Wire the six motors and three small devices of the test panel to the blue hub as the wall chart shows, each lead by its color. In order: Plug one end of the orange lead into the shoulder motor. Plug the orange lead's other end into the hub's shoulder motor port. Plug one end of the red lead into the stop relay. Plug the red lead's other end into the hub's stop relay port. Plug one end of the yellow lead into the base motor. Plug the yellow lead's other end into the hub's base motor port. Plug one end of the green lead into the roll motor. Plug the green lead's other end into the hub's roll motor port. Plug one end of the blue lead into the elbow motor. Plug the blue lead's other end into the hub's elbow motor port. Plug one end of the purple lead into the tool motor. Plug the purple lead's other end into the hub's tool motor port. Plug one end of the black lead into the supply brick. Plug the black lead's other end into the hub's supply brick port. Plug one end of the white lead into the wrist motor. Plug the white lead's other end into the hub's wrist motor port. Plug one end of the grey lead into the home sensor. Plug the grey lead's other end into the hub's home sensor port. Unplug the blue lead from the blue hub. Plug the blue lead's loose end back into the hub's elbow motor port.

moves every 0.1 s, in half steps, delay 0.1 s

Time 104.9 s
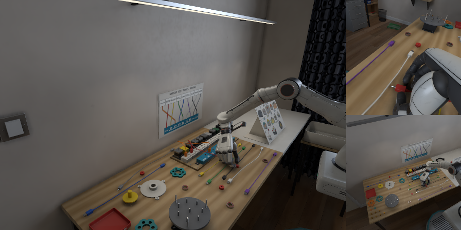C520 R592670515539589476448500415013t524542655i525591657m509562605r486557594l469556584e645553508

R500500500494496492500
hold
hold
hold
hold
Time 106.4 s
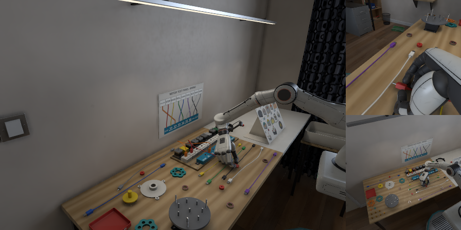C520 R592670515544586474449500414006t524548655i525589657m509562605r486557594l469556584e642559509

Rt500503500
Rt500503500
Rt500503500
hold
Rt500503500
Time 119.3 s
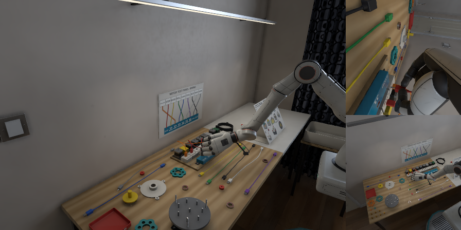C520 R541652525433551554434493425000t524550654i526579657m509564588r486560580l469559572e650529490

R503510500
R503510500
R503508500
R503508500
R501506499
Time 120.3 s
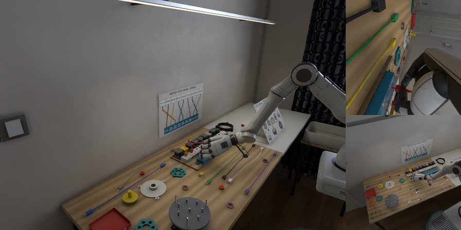C520 R541656525433551554434493425000t524550654i526579657m509564588r486560580l469559572e648532492

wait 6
R503502500
hold
R503504500
R503504500501500499500
hold
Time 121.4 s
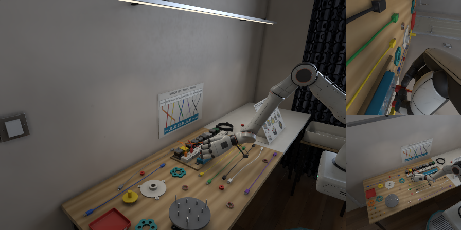C520 R541656525433551554434493425000t524551654i526579657m509564588r486560580l469559572e648532492

R501502501
hold
hold
R503498500t502510496i502489494
R503496500t501503499i501496498
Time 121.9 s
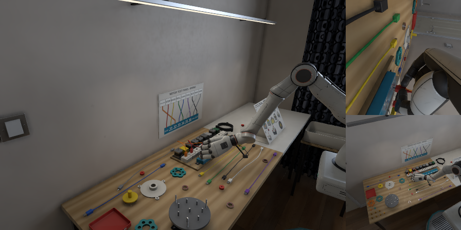C520 R541657525433551554434494425000t524550654i526579657m509564588r486560580l469559572e648532492

R503494500t500499500i500501500
R501492501t500499500
R500486503t500498500i500502500
R500480503t500497500i500503500
R499478504503502500500t500497500i500504500
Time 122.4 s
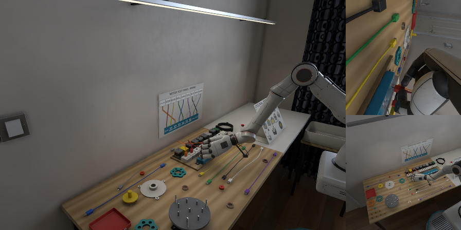C520 R541656526433551554434494425002t524549655i526580657m509564588r486560580l469559572e648531491

R497482508503504497500i499504500m500499503r500499502l500499502
R497488506t500501500m500499508r500498506l501497504
Ri499501499m500499508r500499505l501498507
Ri500500499m499500509r500498509l501499505
Rt500501500m499501505l500499503
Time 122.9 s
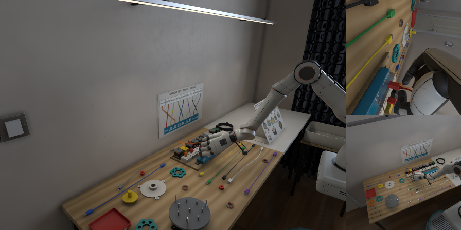C520 R540652527435551556433496426006t524547655i525585657m509563595r486559585l470556577e650529490

Rt500503500i500497500m500499508r500499507l500499506
Rt500505500i501495500m500499506
Ri501495500
Rt500504500i501495500l501500501
Rt500503500i500495500
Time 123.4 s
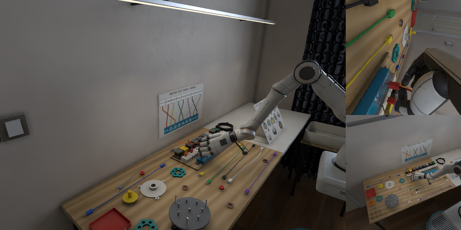C520 R540652527435551556433496426000t524552655i526581657m509562605r486557594l469555585e650529490

Rt500503500i500495500
Rt500504500i500495500
Rt500504500i501495499
Rt501503498i501496498r500500499
Rt501504497i501494497m500500498r500500498l500500498
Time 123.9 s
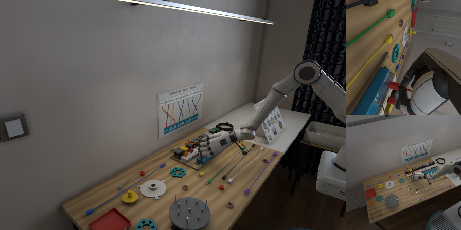C520 R540652527435551556433496426000t524556656i526576658m509562605r486557594l470555585e650529490

Rm500500497r500500497l500501497
R501502501t500505498m500500496r500500497
R501506501r500501497l501501498
R501510501
R503512500m500500499
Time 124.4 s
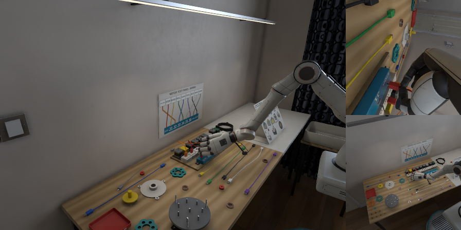C520 R540652527435551556433496426000t524555655i526575657m509562602r486557591l470556582e649529490

R506514500
R506518500
R506520500t502506497i501493496m500500498r500500498l500500499
R506524500
R508526500t502508497i501492496m500500498l500500498
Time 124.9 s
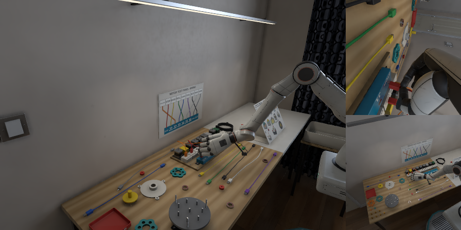C520 R540653527434550556433496426000t523555655i526575657m509562600r486558589l470557581e649530491

R508528500
Ri502491496m500500498r499501498
Rt503509496i502490495l500500499
hold
Rt503510495i502489494m500500499r500500499l501500499
Rm500500499
R507512501t502505497i501495496m500500501r500500501l501500501
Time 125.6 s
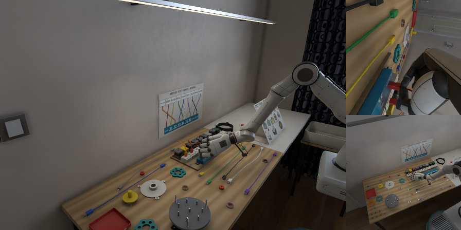C520 R540654527434550556433495426000t523556654i526576657m509562597r486558586l469557578e648531491

R507504501t501495499i499506499m499500503r500498504l501499503
R508500500t501487501i498513500r500499507l500499506
R511496494t501485503i498514501m500500503r500499506l500499505
R523484483t500491501i498512501m500500503r500500503
R534472472i499504500m500500503r500500501
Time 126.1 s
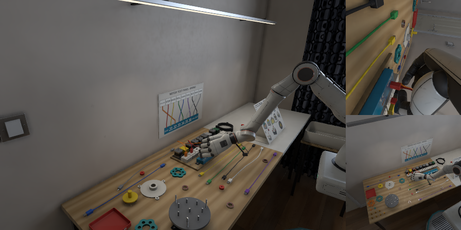C520 R541655527435551556433496426009t524545655i525588657m509562600r486557592l470556583e649530491

R549458459493506501500t500500499i500499500m500500503r500500501
R556452452482512501500i500498500m500500503
R551454457469520503500
R538462470459526504500m500500502
R527468479453528504500
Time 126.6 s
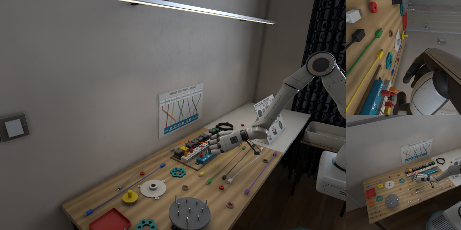C520 R553645516439557554427486433013t524542654i524591657m509562604r486557594l470555584e659518483

R521470479451528504500
R510476476452528506500
R496482473452530506500
R483488472453528504500
R476492470453528504500
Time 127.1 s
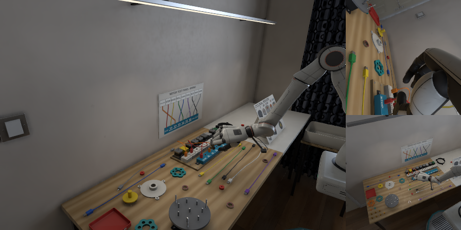C520 R557639509448576539415459467013t524542654i524591657m509562605r486557594l470555584e665512477

R472494469455528506500
R469492469453528507500
R470494470453528507500
R472496469455528506500
R472496469455528506500
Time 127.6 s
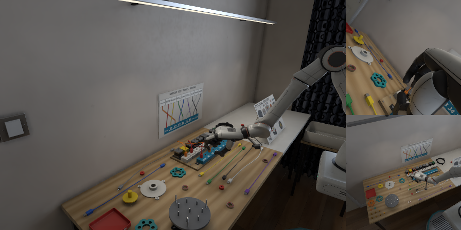C520 R549638500451586514414450512013t524542654i524591657m509562605r486557594l470555584e662513473

R472496469455528506500
R472498469455528506500
R473500468455528506500
R472500469455528506500
R473498470456526504500
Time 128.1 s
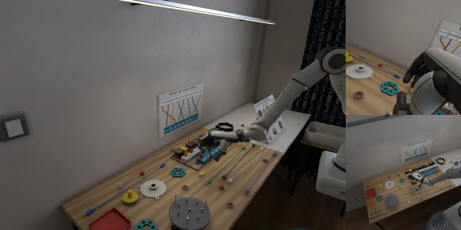C520 R541638489448585489426461554013t524542654i524591657m509562605r486557594l470555584e658514468

R476498473462522504500
R484498479470518504500
R489498486479514504500
R494498492487510501500
R499498496494504500500
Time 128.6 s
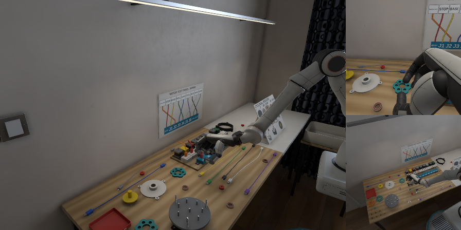C520 R534638482441576473440481577013t524542654i524591657m509562605r486557594l470555584e655516466

hold
hold
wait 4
R504496501
hold
hold
